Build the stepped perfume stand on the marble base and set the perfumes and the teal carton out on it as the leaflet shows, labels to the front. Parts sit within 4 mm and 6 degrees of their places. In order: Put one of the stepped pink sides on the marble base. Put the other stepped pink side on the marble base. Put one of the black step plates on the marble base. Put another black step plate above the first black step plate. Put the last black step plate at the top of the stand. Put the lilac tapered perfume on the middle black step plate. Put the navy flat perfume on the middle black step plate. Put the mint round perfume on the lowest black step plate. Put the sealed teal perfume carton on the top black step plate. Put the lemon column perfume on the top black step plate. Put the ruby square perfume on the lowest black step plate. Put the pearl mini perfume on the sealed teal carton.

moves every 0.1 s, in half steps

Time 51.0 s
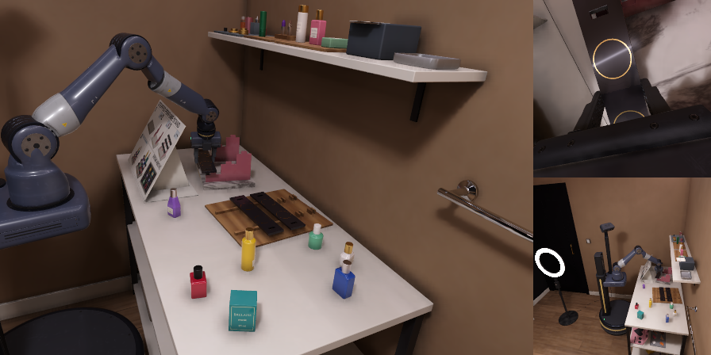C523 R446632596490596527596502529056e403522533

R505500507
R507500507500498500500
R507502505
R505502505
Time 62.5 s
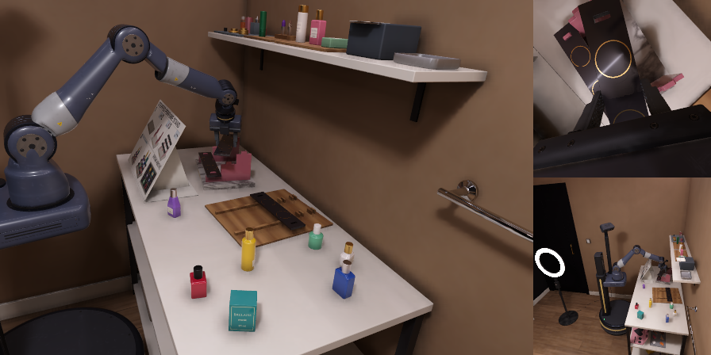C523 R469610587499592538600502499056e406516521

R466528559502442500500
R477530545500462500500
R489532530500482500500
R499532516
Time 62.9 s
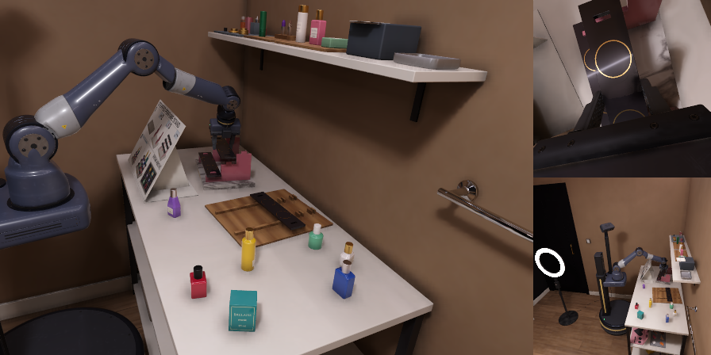C523 R463618598487592536595502530056e410525529

R501520506502500500500
hold
R500496498500500500500
hold
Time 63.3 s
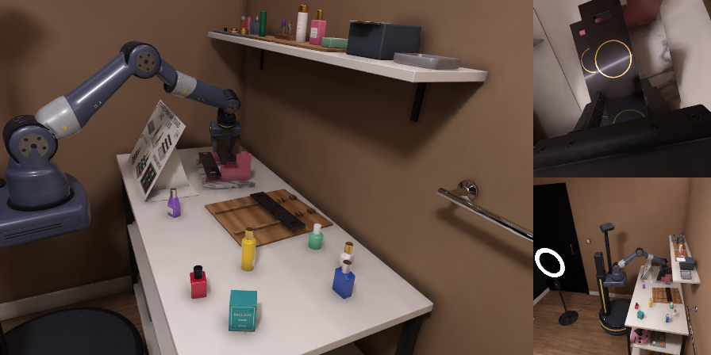C523 R464620598486592537595502530056e411527530

R500498498
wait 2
R498498500
R499500504
R499502508
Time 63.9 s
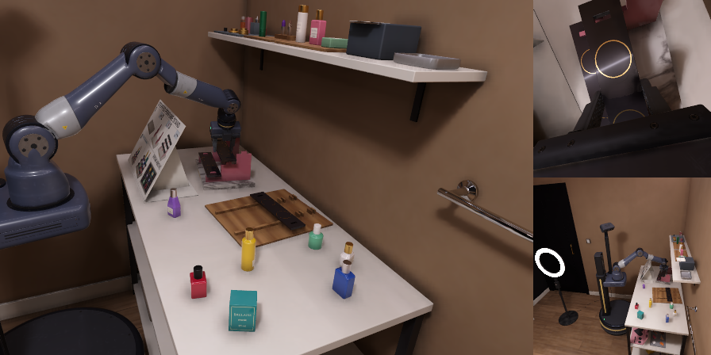C523 R464620599486592536595502530056e411527530

R499504508
R499504508
R499504508
R499502508
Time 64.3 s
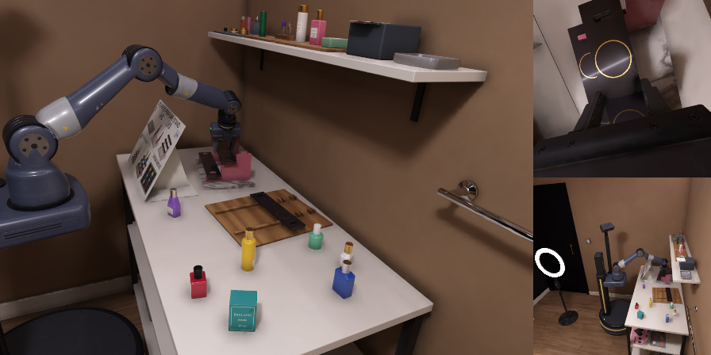C523 R464621601486592536595502530056e411529532

R499502508
R499502508
R499502508
R499502508
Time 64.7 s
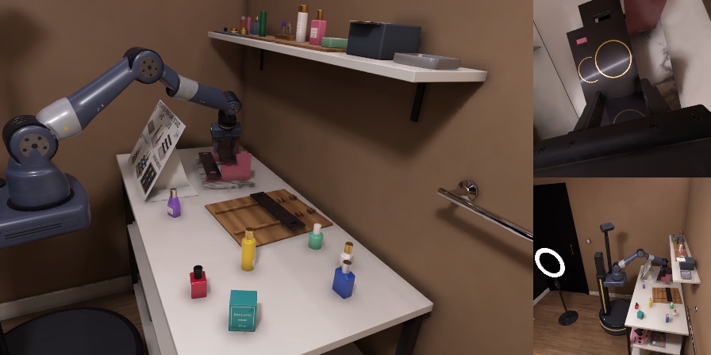C523 R464623604486592536595502530056e412531533

R499502508
R499504506
R498508500
R500510498
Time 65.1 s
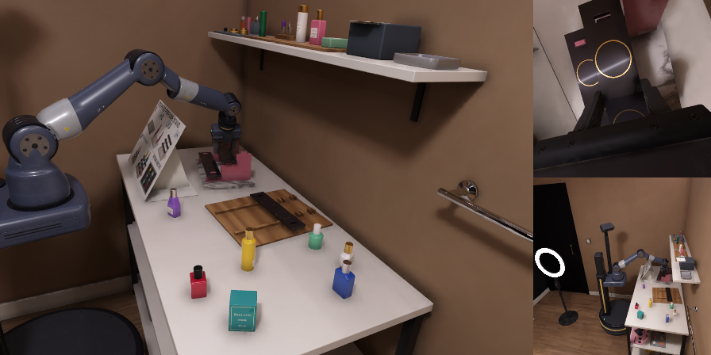C523 R464624605486592536595502530056e412533534

R500508498
R500508498
R500510498
R500510498
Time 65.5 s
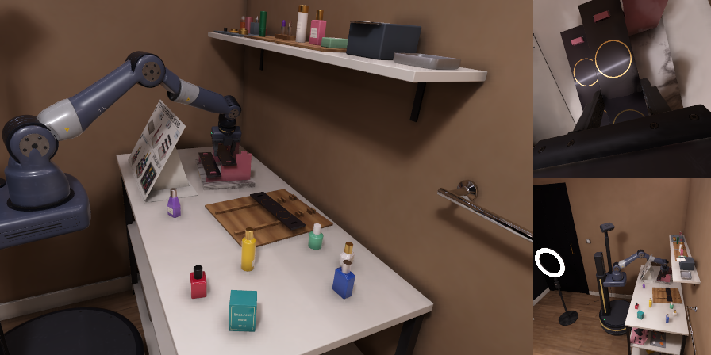C523 R464627605486592536595502530056e412534534

R500508498
hold
hold
R500498498500500500500
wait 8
R500498498500500500511
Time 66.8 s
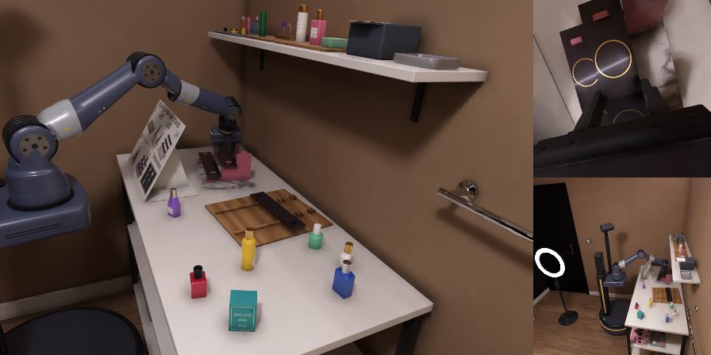C523 R464627605486592537595502530056e413534534

hold
hold
hold
R499492494
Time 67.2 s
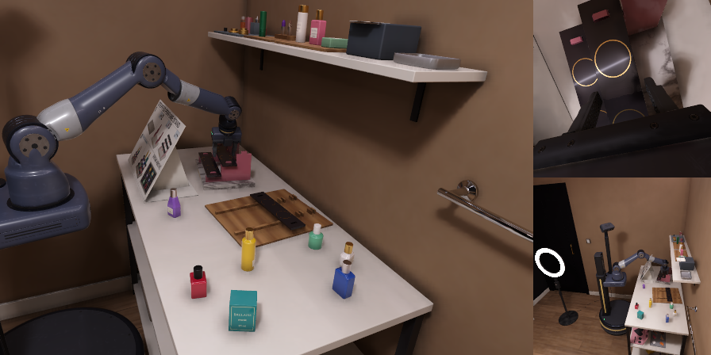C523 R464627605486592537595502530067e413534534

R500480490
R503464483
R506448477
R506446475
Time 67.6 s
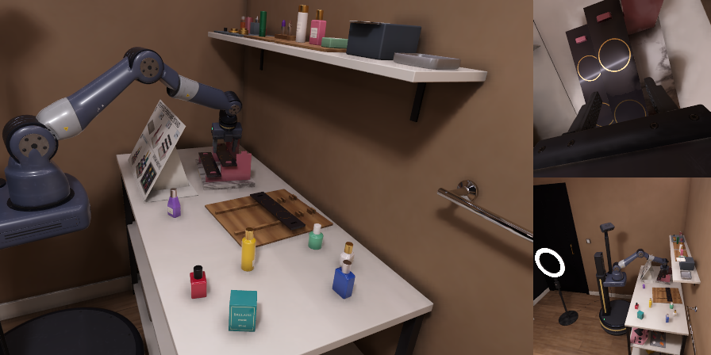C523 R465620602486592537595502530067e412530532

R504458479
R502474487
hold
hold
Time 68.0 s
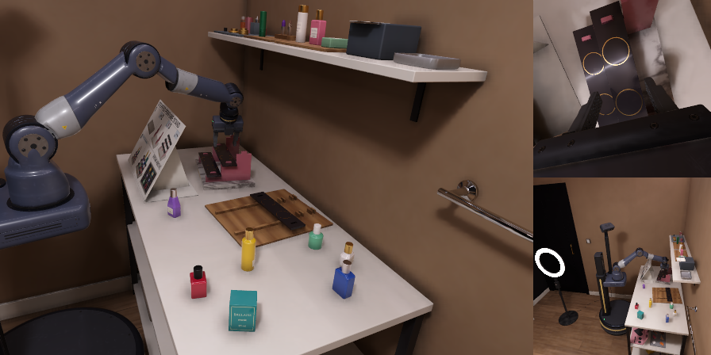C523 R465614599486592537595502530067e411527529

hold
R505484493500514500500
R514470485500532500500
R527462467502552500500
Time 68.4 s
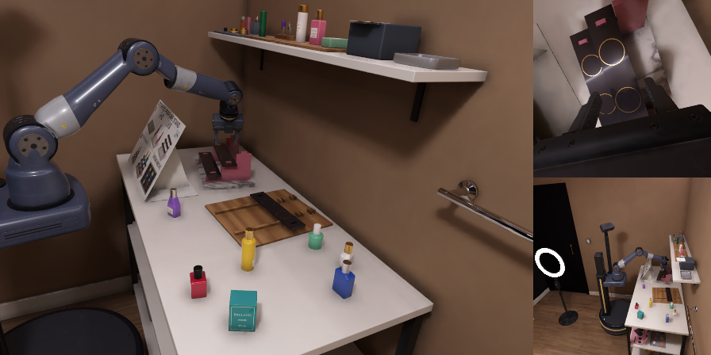C523 R467611598490592538598502519067e410524528

R540464452502566500500
R550470438502576500500
R553480434502580498500
R554488428502580498500
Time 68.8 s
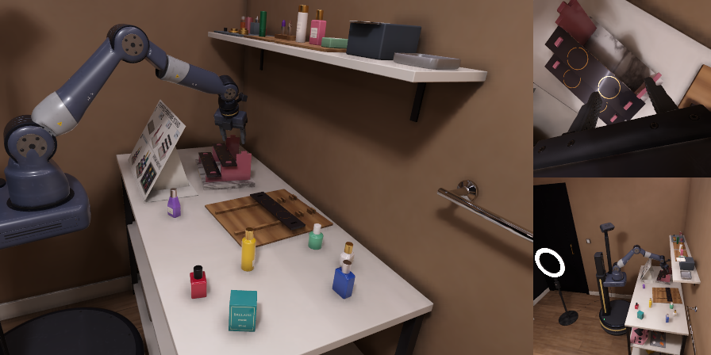C523 R477606586513592538594501465067e406515520

R554492428502580498500
R556496425502580498500
R554502426502580498500
R550510428502578498500
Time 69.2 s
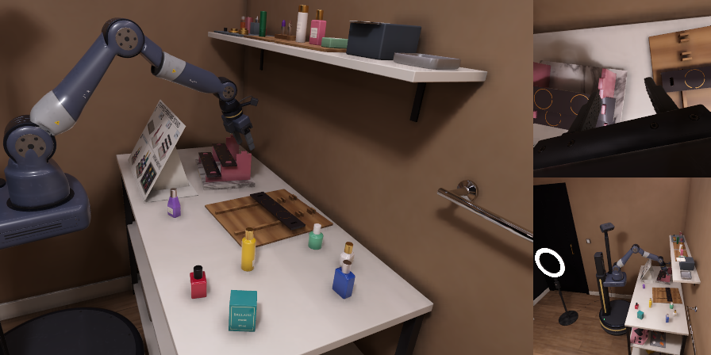C523 R490605571534591524558500418067e405512517

R548514429502578498500
R546520427500580498500
R546528427499582496500
R543534432499580496500
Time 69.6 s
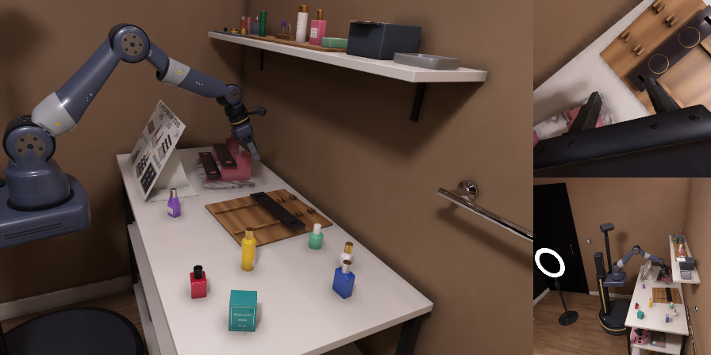C523 R500610555544590500502499400067e409516517

R539540430498580498500
R537546433498582498500
R534548437497580496500
R528548442497576496500
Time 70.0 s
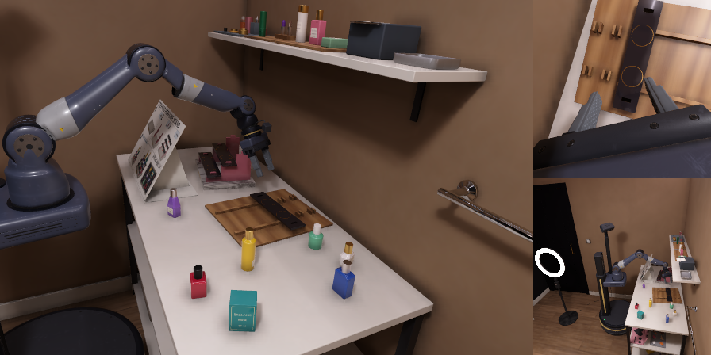C523 R509619541537589473445498417067e419529520

R524546449497570496500
R518538462500554498500
R510524476500534498500
R502508487500516498500
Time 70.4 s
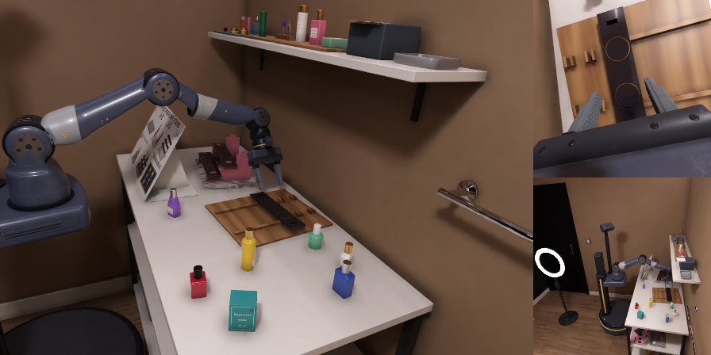C523 R513627533525588459416498446067e427545521

R499502496
R500498500500500500500
hold
hold
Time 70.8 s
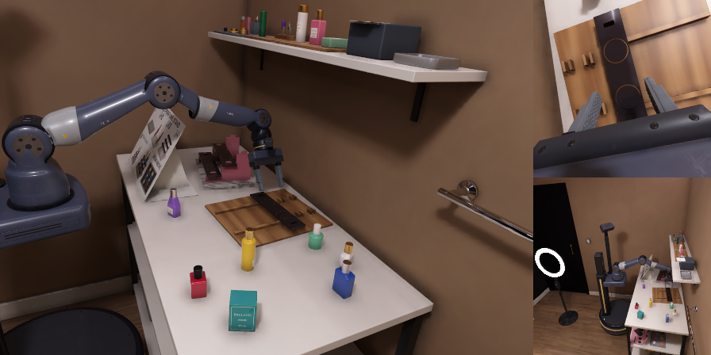C523 R513628533524588458415498448067e427546521

R502516489
R509532482498498500500
R512542478
R512542478
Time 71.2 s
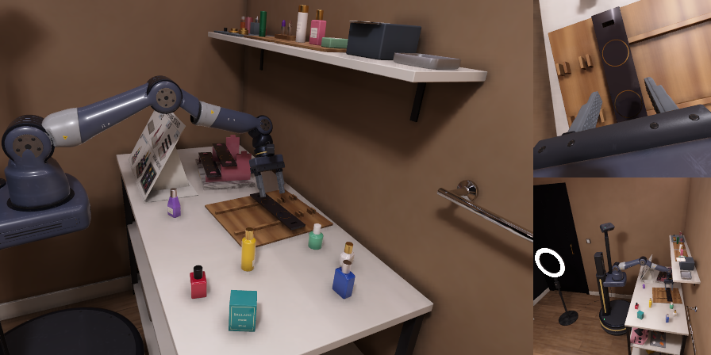C523 R515634530524587457415497447067e429550521

R510540478
R511538480
R509534482
R507528484
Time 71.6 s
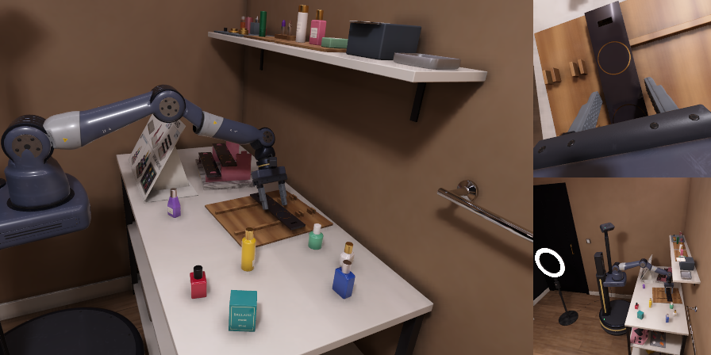C523 R517643525524587457415497447067e432556519

R505514491
hold
hold
R498498500
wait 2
